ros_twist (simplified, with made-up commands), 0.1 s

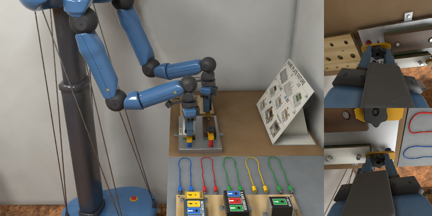R 484 -117 83, 1 0 -100, 37 -93 0, 35. L 528 104 94, 0 0 -100, -10 -99 0, 35. Base. Camera 829 -1653 964, -26 86 -44, 96 28 -3

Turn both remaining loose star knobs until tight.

right_twist: {linear: {x: 0.001, y: 0.000, z: 0.000}, angular: {x: -0.04, y: 0.07, z: -1.93}}
right_gripper: {position: 0.025}
left_twist: {linear: {x: 0.000, y: 0.000, z: 0.000}, angular: {x: 0.02, y: -0.01, z: -2.01}}
left_gripper: {position: 0.025}
cmd_vel: {linear: {x: 0.000, y: 0.000}, angular: {z: 0.00}}
